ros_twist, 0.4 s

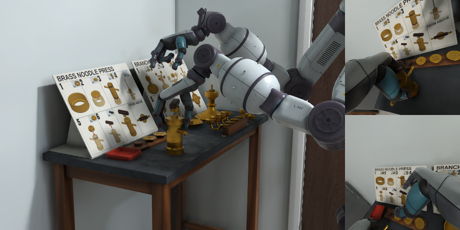R 757 -49 279, 23 64 -73, 94 -34 0, 46, tips 22 13 153, 21 103 155, 9 54 93. L 695 129 99, 1 0 -100, -100 -9 -1, 43, tips 22 -22 153, 30 -86 155, 6 -85 154. Camera 458 1671 480, 15 -96 -22, -99 -15 0

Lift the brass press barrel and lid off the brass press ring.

right_twist: {linear: {x: 0.001, y: 0.004, z: -0.009}, angular: {x: 0.00, y: 0.00, z: 0.00}}
right_gripper: {position: 0.046}
right_thumb: {thumb_x: 0.000, thumb_y: 0.000, thumb_z: 0.000}
right_index: {index_x: 0.000, index_y: 0.000, index_z: 0.000}
right_middle: {middle_x: 0.000, middle_y: 0.000, middle_z: 0.000}
left_twist: {linear: {x: 0.022, y: -0.008, z: 0.135}, angular: {x: 0.00, y: 0.00, z: 0.00}}
left_gripper: {position: 0.028}
left_thumb: {thumb_x: 0.000, thumb_y: 0.000, thumb_z: 0.000}
left_index: {index_x: 0.000, index_y: 0.000, index_z: 0.000}
left_middle: {middle_x: 0.000, middle_y: 0.000, middle_z: 0.000}
